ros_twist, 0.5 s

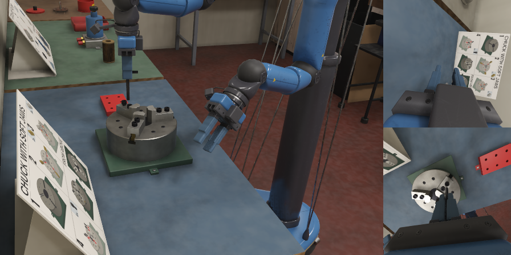R 622 127 230, 0 1 -100, -15 -99 0, 7. L 480 449 166, 66 39 -64, 70 -1 72, 30. Base. Camera 791 1251 685, -28 -83 -49, -96 29 6

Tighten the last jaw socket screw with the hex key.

right_twist: {linear: {x: 0.022, y: -0.009, z: -0.007}, angular: {x: -0.01, y: -0.01, z: -0.61}}
right_gripper: {position: 0.000}
left_twist: {linear: {x: 0.000, y: 0.000, z: 0.000}, angular: {x: 0.00, y: 0.00, z: 0.00}}
left_gripper: {position: 0.030}
cmd_vel: {linear: {x: 0.000, y: 0.000}, angular: {z: 0.000}}
